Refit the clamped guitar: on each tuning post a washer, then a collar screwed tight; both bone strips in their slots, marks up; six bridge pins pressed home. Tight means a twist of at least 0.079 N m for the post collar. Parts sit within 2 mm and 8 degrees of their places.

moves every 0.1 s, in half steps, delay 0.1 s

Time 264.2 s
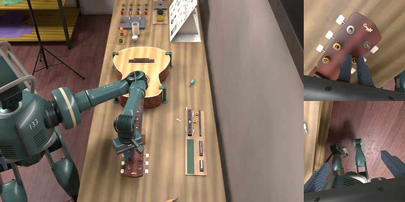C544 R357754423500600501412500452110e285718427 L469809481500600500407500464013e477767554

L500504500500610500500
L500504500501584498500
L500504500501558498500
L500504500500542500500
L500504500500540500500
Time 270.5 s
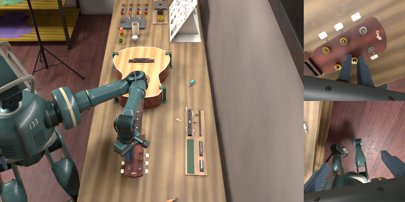C544 R357754423500600501412500452110e285718427 L469809481500600500426500432013e477767554

L500500500501610498500
L500500500501584498500
L500500500500556500500
L500500500500540500500e501506498
L500500500500538500500
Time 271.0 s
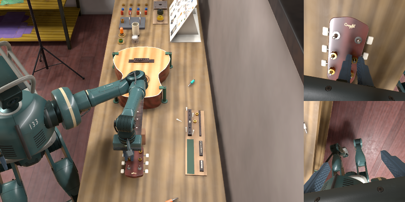C544 R357754423500600501412500452110e285718427 L469809481500600500400500509013e477766554

L500500500500538500500
L500500500500542500500
L500500500500568500500
L500500500500596500500
L500500500501610498500
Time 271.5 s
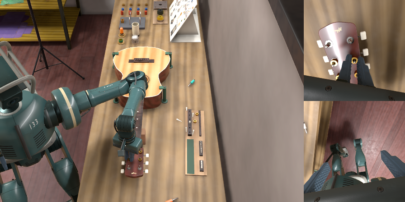C544 R357754423500600501412500452110e285718427 L469809481500600500410500543013e477767554

L500500500501614498500
L500500500500614500500
L500500500500614500500e502508501
L500500500500614500500
L500500500500610500500
